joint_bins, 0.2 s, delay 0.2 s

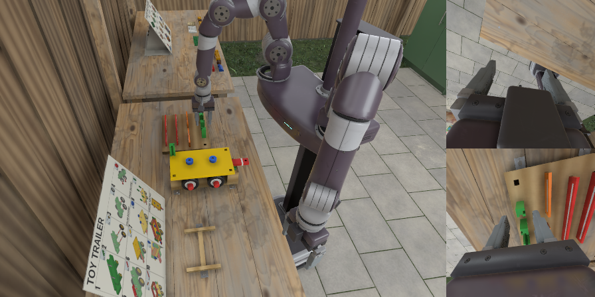R joints 26 16 71 85 0 8 79, 310 -310 870, 0 0 -100, 97 -26 0, 46. L joints 41 36 7 120 0 17 -40, 319 411 981, 0 0 -100, 1 -100 0, 94. Torso joints 806. Base. Camera 673 668 1693, -31 -65 -69, -91 41 3

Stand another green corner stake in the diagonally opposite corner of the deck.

129 142 131 117 136 120 121 125 128 128 128 128 128 128 127 255 128 128 128 128
